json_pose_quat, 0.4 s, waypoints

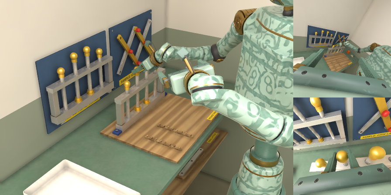R 455 -519 290, 60 -53 -60, -66 -75 0, 32. L 483 204 621, -4 -98 -19, -98 0 20, 110. Base. Camera 806 1083 1057, -21 -84 -49, -97 25 0
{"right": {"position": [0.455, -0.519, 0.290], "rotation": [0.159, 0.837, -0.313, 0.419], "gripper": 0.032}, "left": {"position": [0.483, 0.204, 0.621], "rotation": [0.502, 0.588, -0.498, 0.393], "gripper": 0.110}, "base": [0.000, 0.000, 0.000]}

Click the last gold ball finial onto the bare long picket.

{"right": {"position": [0.455, -0.520, 0.276], "rotation": [0.158, 0.838, -0.314, 0.417], "gripper": 0.022}, "left": {"position": [0.483, 0.204, 0.620]}}
